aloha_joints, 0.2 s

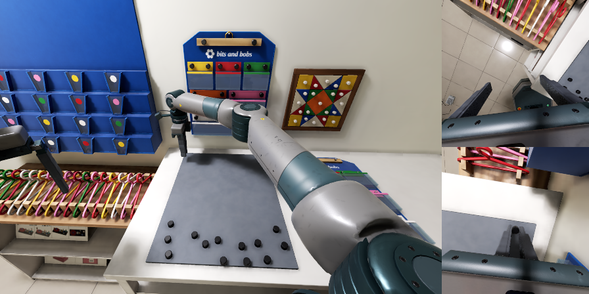R joints 91 26 -92 47 -89 89 -32, 803 -308 854, 0 0 -100, 80 -60 0, 18. L joints 107 33 -89 96 105 -98 65, 608 157 1018, 0 0 -100, 0 -100 0, 128. Torso joints 598. Base. Head -35 33. Camera 130 -51 1343, 68 -48 -55, -57 -82 0
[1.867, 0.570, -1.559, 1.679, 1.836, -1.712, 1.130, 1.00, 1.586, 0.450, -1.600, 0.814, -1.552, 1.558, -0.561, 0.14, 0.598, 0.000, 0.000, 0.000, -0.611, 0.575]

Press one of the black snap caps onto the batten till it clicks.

[1.868, 0.570, -1.559, 1.679, 1.836, -1.712, 1.131, 1.00, 1.610, 0.574, -1.596, 1.012, -1.545, 1.582, -0.487, 0.00, 0.598, 0.000, 0.000, 0.000, -0.609, 0.576]
